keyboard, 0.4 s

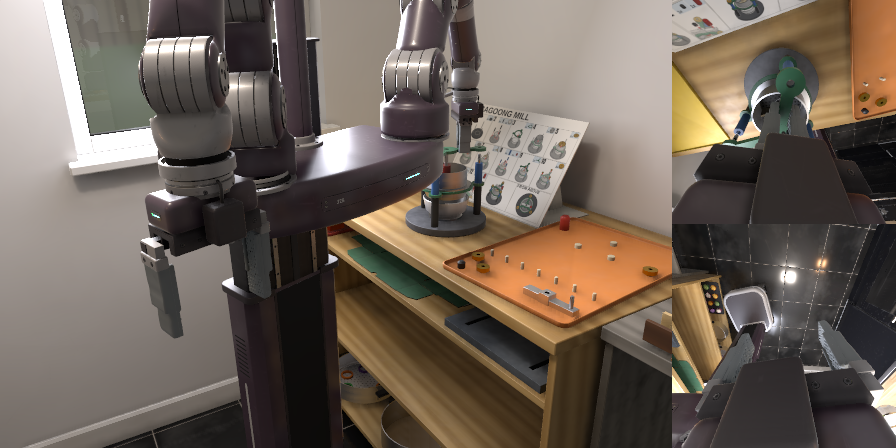R -134 272 499, 0 100 0, -73 0 -69, 94. L 321 359 1446, 1 100 0, 2 0 -100, 15. Base. Camera 572, -2 36 93, 100 5 0

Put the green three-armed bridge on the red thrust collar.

L> f8 x15
